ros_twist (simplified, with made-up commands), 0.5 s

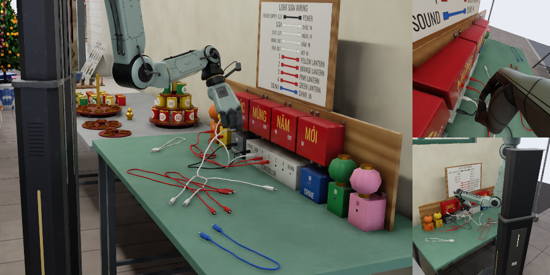R 443 251 129, 24 23 -94, 23 -96 -17, 0, tips 20 44 128, 25 66 131, 8 54 75, -14 52 67. Base. Camera 313 -1598 546, 1 97 -23, 100 -1 2

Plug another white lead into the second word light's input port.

twist: {linear: {x: -0.154, y: -0.033, z: -0.003}, angular: {x: -0.05, y: 0.00, z: 0.30}}
gripper: {position: 0.000}
thumb: {thumb_x: 0.000, thumb_y: 0.013, thumb_z: -0.008}
index: {index_x: 0.002, index_y: -0.011, index_z: -0.007}
middle: {middle_x: 0.000, middle_y: 0.000, middle_z: 0.000}
ring: {ring_x: 0.000, ring_y: 0.000, ring_z: 0.000}
cmd_vel: {linear: {x: 0.000, y: 0.000}, angular: {z: 0.000}}
